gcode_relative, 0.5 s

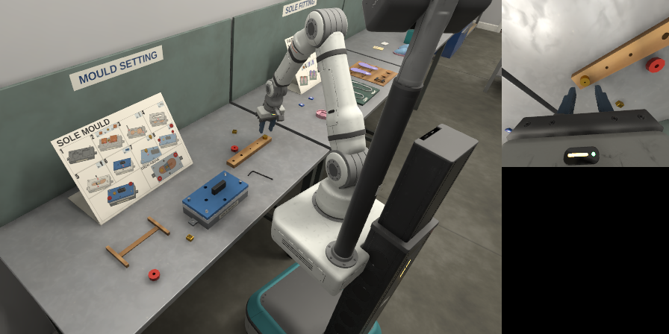R 554 -130 67, 20 -5 -98, 25 97 0, 36. Base. Camera -323 750 885, 56 -52 -64, -64 -77 6

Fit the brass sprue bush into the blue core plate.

G91 G1 X-0.7 Y-0.5 Z-1.9 A0.0 B-0.2 C0.1 S35.9
